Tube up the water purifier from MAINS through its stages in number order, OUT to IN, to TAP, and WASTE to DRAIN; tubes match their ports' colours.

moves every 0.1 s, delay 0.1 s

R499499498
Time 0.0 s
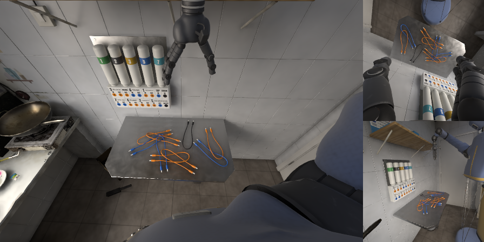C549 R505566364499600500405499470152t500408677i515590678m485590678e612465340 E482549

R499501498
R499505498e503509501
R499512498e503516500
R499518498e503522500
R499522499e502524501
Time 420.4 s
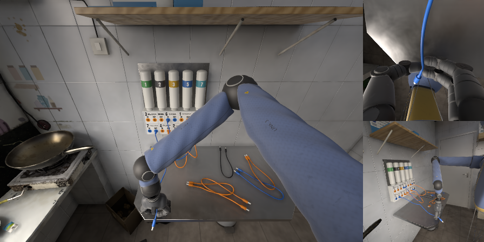C531 R466689337499599510600500507000t500486659i515509661m485508660e549540362 E507531

R499485499
hold
hold
hold
hold
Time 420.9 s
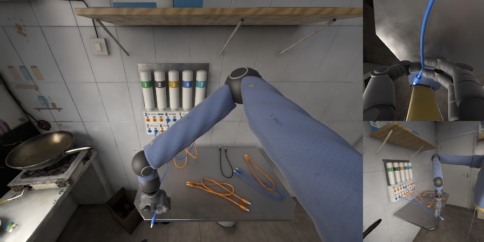C531 R467683338499599510600500507000t500486659i515509661m485508660e550535362 E507531

hold
R500483499
R501465502500501500500
R508451511500506499500
R516448519498512499500e531461489
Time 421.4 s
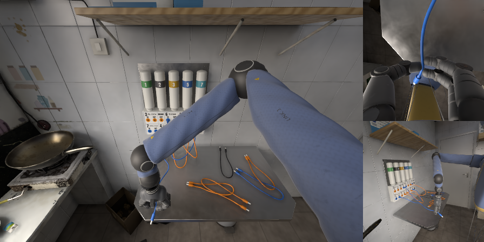C531 R467674338499599510600500506000t500486659i515509661m485508660e552530360 E507531

R519449525496522499500
R520453527494532499500
R519459526494536499500
R518462525494537499500
R517462525493538500500
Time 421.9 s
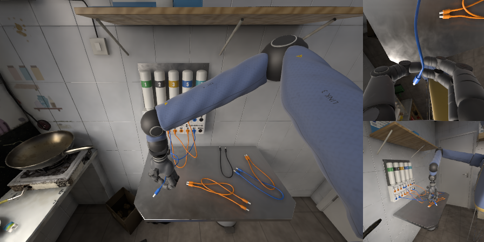C531 R478649352503600501590498457000t500486659i515508661m485508660e570514355 E507531

R518462525493538501500
R518463524494537503500e543497490
R519463523495537503500
R519462523495537504500
R519464523496537505500
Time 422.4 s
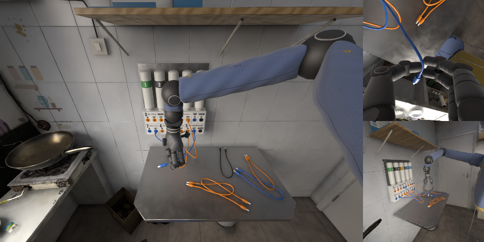C531 R488629365494599489541492409000t500486659i515508661m485508660e592511350 E507531

R521466526497537505500
R522469527498536506500e545507483
R523475530499537507500e546509481
R526481532500537507500
R528488534501537507500
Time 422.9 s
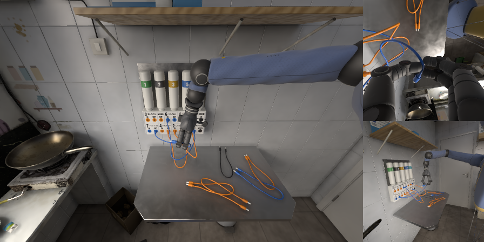C531 R500613380476597495475489404000t500486659i515508661m485508660e617514341 E507531

R528493535502537507500
R528497535503538507500
R528499535503537507500e531517484
R528502538504536506500
R526506543504534505500
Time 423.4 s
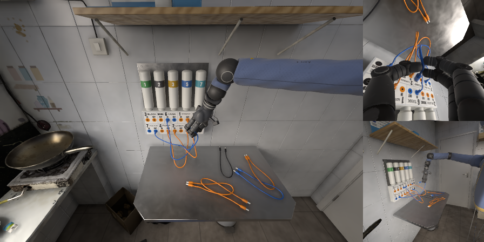C531 R518611403468593520418483446000t500486658i515508661m485508660e638525331 E507531

R517513546503525503500
R508518547502515501500e492515511
R498518538501506500500e486512514
R492512527e487509512
R492507517
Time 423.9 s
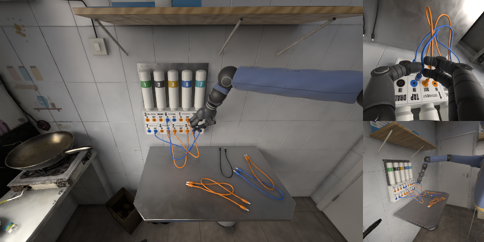C531 R523619423471591529407481469000t500486658i515508661m485508660e636531334 E507531

R494504510
R496501504
R497499501501500500500
hold
R499499499
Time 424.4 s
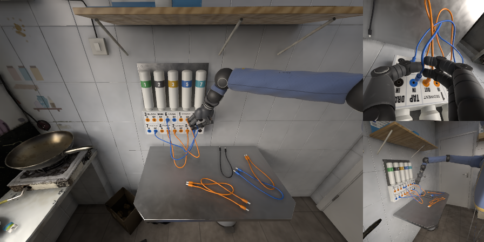C531 R521621428472591530407481468000t500486658i515508661m485508660e632532337 E507531

hold
hold
hold
hold
R498499499502501500500
R498500500504503500500
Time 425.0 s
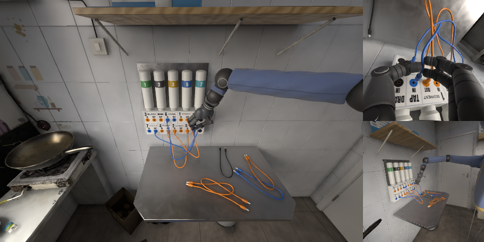C531 R521621428472591530407481468000t500486658i515508661m485508660e632533337 E507531

R498502502506505501500
R498503503507507502500
R497503502506506502500
R497501501505504501500
R498500500
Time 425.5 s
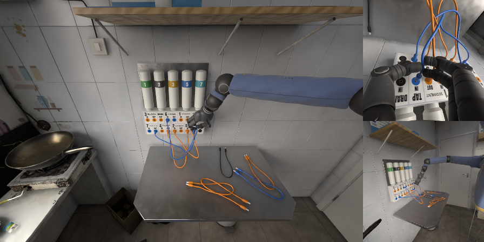C531 R520623430473586543405482476000t500486658i515508661m485508660e635536336 E507531

hold
hold
hold
hold
R499499501
R498500502
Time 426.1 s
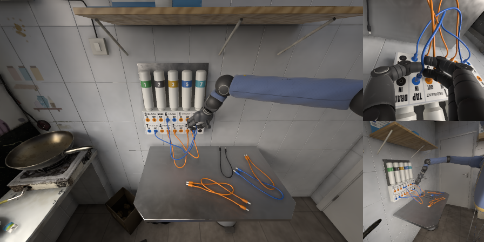C531 R521623430473586544405482476000t500486658i515508661m485508660e635536336 E507531

R498500503
R498500502
R499499501
hold
hold
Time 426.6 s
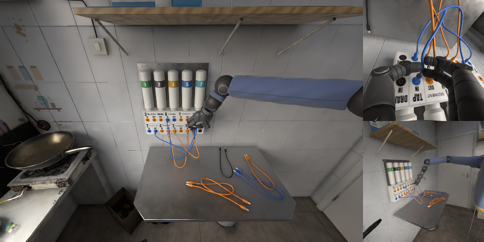C531 R520623431473586544405482476000t500486658i515508661m485508660e635537337 E507531

hold
hold
R498499499
hold
R497499499
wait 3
